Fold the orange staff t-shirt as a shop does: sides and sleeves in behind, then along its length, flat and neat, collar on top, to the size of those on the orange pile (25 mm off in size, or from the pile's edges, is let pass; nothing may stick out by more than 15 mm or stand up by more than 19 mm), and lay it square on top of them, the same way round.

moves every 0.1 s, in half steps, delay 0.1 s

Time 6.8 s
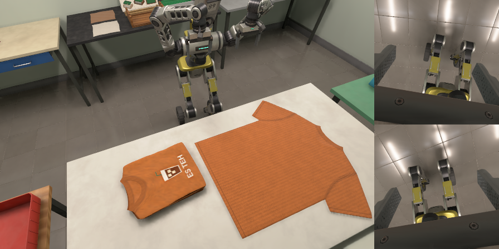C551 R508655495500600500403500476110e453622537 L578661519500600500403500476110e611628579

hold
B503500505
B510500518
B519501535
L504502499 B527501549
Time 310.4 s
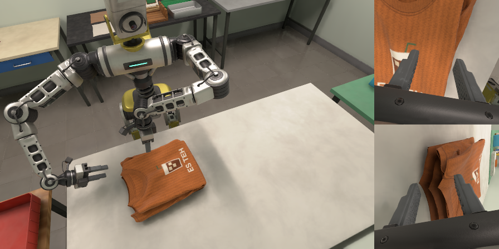C551 R395714352577548543541412525049e330640378 L442691368489599488463507593050e518622387

R505506502502498499500 L458532502495494504500
R505506502 L462532500495494504500
R505506502 L464530500495496504500
R503504503503500501500 L466526501497496503500
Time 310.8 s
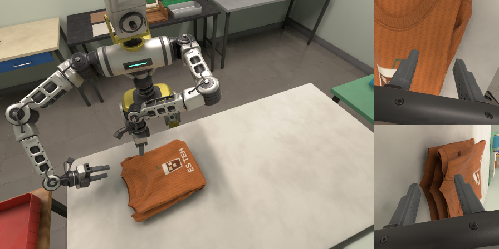C551 R396715352576548544540412525049e331641378 L433698368487598484459509591050e510627385

R503504501 L471524502497496503500
R503504501 L475522500
R503504501500498500500 L477518500498498501500
R503502501 L485510501498498501500
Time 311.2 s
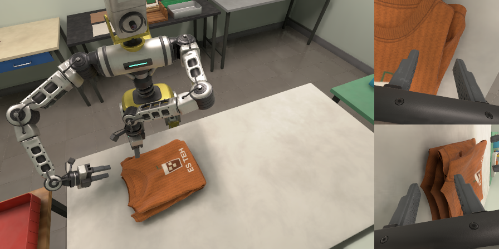C551 R397716353576547545541412524049e332642377 L427702368486597483457510590050e505631384

hold
hold
hold
L495502498498500501492
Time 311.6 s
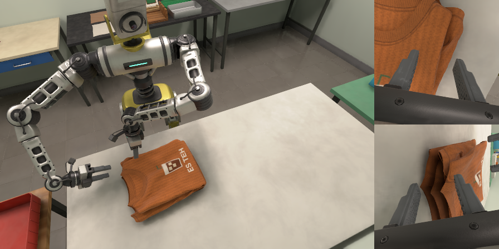C551 R397716353576547545541412524049e332642377 L427703368486597482457510590050e504631384

L489504493497500499500
L487506492497498497494
L485506493495498498500
L483508493495498498500e473500496
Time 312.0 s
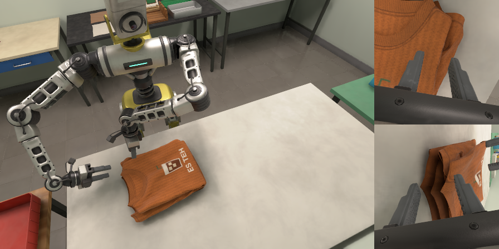C551 R397716353576547545541412524049e332642377 L425704367487597480456513589036e502632384

L483512493495500498500e473498496
L483514489493500498500
L484514491493498498500
L485518493493498498500
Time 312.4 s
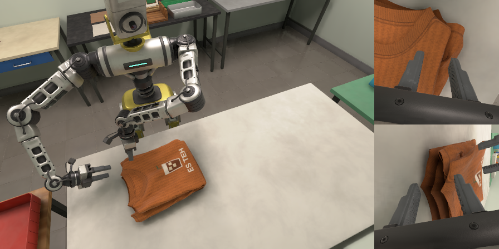C551 R397716353576547545541412524049e332642377 L420707365489596475456518588036e495632383

L487520492492498496500
L489520491494498496500
L491520493495500498500
L492520494497500497500
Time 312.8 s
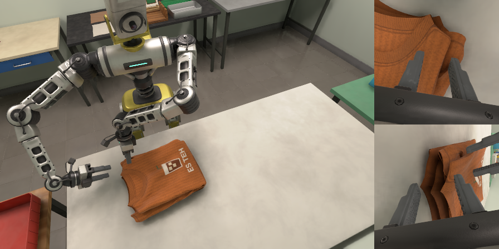C551 R397716353576547545541412524049e332642377 L418711363492595470455523586036e490635383

L494522496
L497522497501500497500
L499522496501500497500
L499520496501500497500
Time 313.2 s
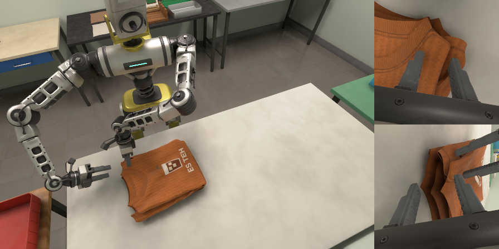C551 R397716353576547545541412524049e332642377 L417715362494595470456524586036e488637384

L499516496501500497500
L499508498
hold
hold
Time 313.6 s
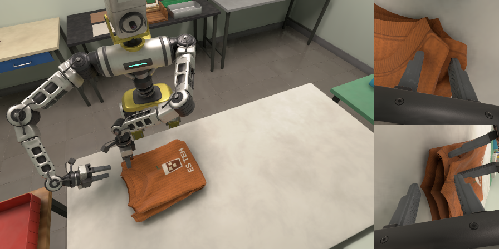C551 R397716353576547545541412524049e332642377 L417718362495596471456524586036e486639384

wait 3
L502502499500500500492
L501504497
L501504497500500500492
hold
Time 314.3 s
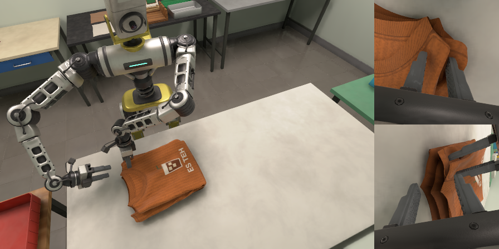C551 R397716353576547545541412524049e332642377 L417719362495596471456524586020e486639384

L500502500500500500492
hold
L500500500500500500495
hold
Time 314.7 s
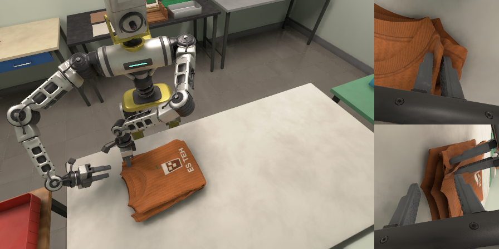C551 R397716353576547545541412524049e332642377 L417719361495596471456524586006e487639384

L500500500500500500497
hold
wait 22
L499498498501500502500
L501496497503500503500
